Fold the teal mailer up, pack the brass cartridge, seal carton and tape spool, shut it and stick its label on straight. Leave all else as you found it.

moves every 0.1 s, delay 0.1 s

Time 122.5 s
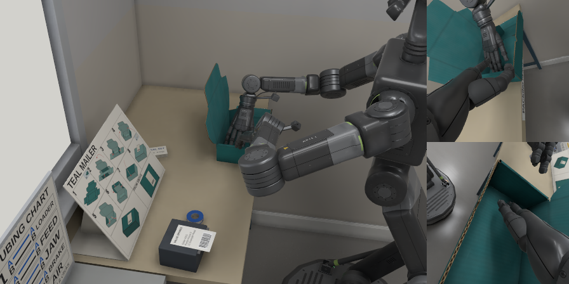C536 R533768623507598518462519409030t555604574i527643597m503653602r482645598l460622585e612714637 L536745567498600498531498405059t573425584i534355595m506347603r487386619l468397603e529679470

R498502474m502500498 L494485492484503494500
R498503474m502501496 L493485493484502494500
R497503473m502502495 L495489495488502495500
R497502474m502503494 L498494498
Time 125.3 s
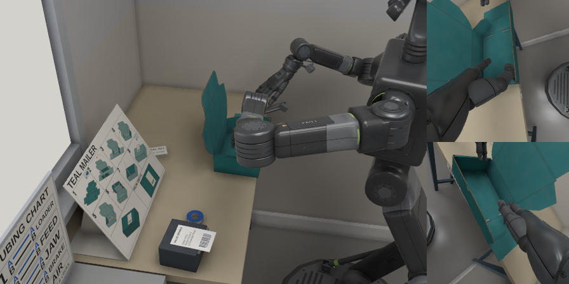C536 R565737642513599504407514467030t555604574i527643597m504653602r482645598l460622585e653710655 L533738562509595470524469408059t573425583i534355595m506347603r487386619l468397603e525666478

hold
hold
R501498498
L502498498t500499500
R502498497 L503498496
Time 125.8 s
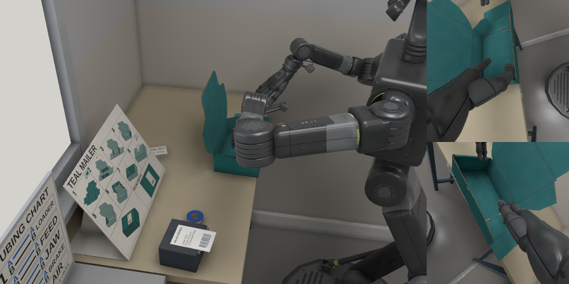C536 R565737642514599504407514467030t555604574i527643597m504653602r482645598l460622585e653710655 L532738562509595470524469408059t573425583i534355595m506347603r487386619l468397603e525666478

R502498497
Lt499500500
L501499499
hold
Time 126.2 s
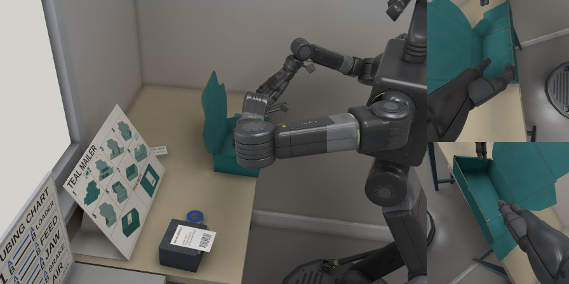C536 R565737641514599504407514467030t555604574i527643597m504653602r482645598l460622585e653710655 L533738562509595470524469408058t573425583i534355595m506347603r487386619l468397603e525666477

hold
Lt498497498i499500500
Lt496488498i497500501r500495498l499499499
Lt489478495i494500501m499499499r498484492l498496497
Lt489479493i494500500r497477485l495489492
Lt490485494i496499499m499498497l493482485
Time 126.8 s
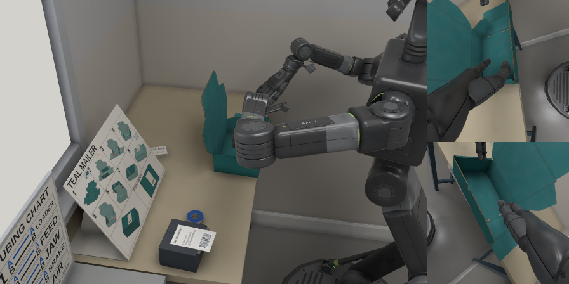C536 R565737641514599504407514467030t555604574i527643597m504653602r482645598l460622585e653710655 L533737562509595470524469408047t569413581i531356596m505346602r486379616l467397603e525666477

Lt491491496i498500500r498486487l494484485
Lt495496499i499501501
Lt496498499i500501500m500498498r499494494
Li500501500m500498498l499496496
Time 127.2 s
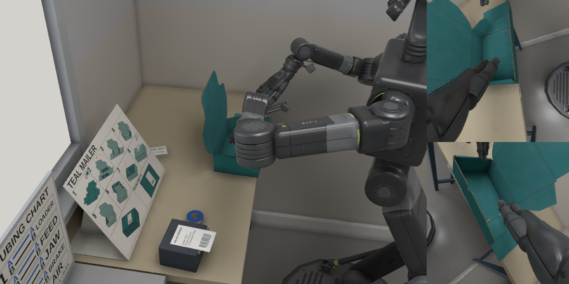C536 R565737641514599504407514467030t555604574i527643597m504653602r482645598l460622585e653710655 L533737562509595470524469408030t557397575i527356596m504347603r483357600l461381590e525666477

Lm500498497 B500500510
Ll499497496 B500501526
Ll500498497 B500501540
Lm500498498l500500499 B500501540
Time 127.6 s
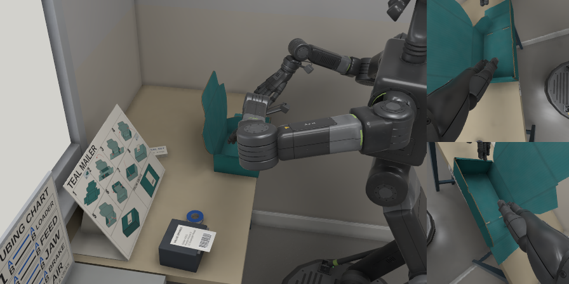C536 R562737639513599505408514464030t555604574i527643597m504653602r482645598l460622585e649710656 L532737558510595470528469409029t556396574i527357597m504347603r483355597l460377586e527666474

Lm500498498 B500501529
Lm500498497 B500501513
Lm500499498
hold
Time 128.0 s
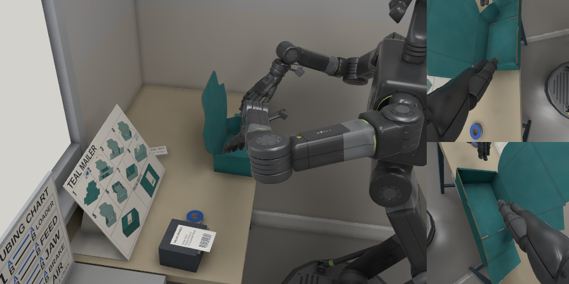C536 R553737631513599506412514456030t555604574i527643597m504653602r482645598l460622585e638710656 L531738549512595471535469412030t556396574i527357597m504346602r483355597l460377585e533666464

Lm500498498
Lm500498498
Lm500498497
Lm500499498
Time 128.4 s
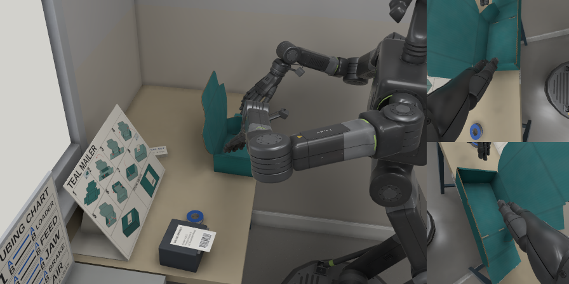C536 R553737632513599506411514456030t555604574i527643597m504653602r482645598l460622585e639710656 L531737549512595471535469412030t556396574i527357597m504346601r483355597l460377585e533666464

hold
Lm500498498
Lm500498498
Lm500498497
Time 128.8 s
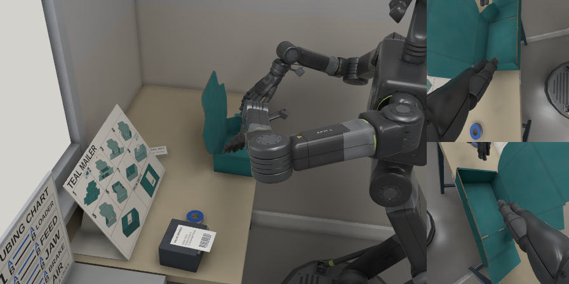C536 R553737632513599506411514456030t555604574i527643597m504653602r482645598l460622585e639710656 L531738549512595471535469412029t556396574i527357597m504347603r483355597l460377585e533666464

L503499511m500498498
L506500527499501500500
L508501537498502500500
L508501539499502500500m500501500
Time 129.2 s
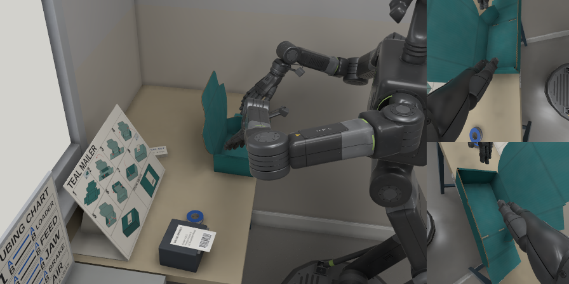C536 R553736631513599506411514456030t555604574i527643597m504653602r482645598l460622585e639710656 L532738554512595471535468412030t556396574i527357597m504345601r483355597l460377585e532667470

L508501539499502500500m500501501
L508501538499502500500m500502502e500501543
L509509535498502500500m500501501e502503542
L510522533496501499500
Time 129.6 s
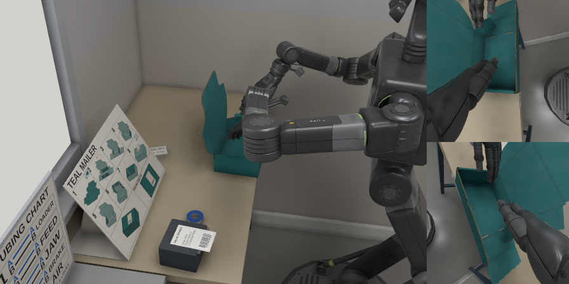C536 R553737632513599506411514456030t555604574i527643597m504653602r482645598l460622585e639710656 L535739572512594468532465412030t556396574i527357597m504346601r483355597l460377585e530669489

L511531533495500498500
L511531533495500498500
L512529524496500499500
L514524512
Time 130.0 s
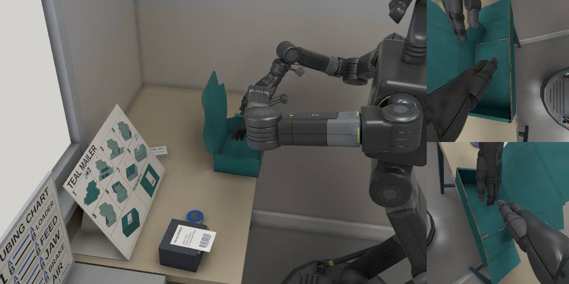C536 R553737632513599506411514456030t555604574i527643597m504653602r482645598l460622585e638710656 L539750586514591460530458414029t556396574i527357596m504347602r483355597l460377585e535676508

L515516502
L517508497
L517502496500500500500t499500500
L517500495t499500500e500497500
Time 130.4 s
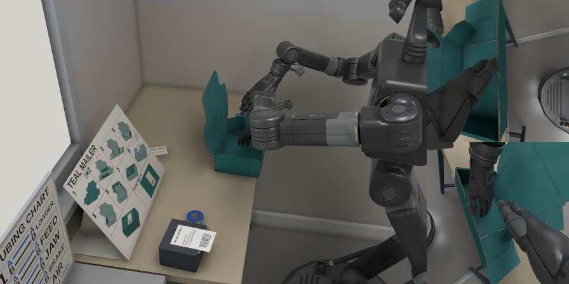C536 R553737632513599506411514456030t555604574i527643597m504653602r482645598l460622585e638710656 L545758589515590459530456415029t555396574i527357596m504347602r483355597l460377585e537680513

L506500491500501500500t499499500
L490499485t501500500
L480499481500501500500t501500500
L479499481500501500500
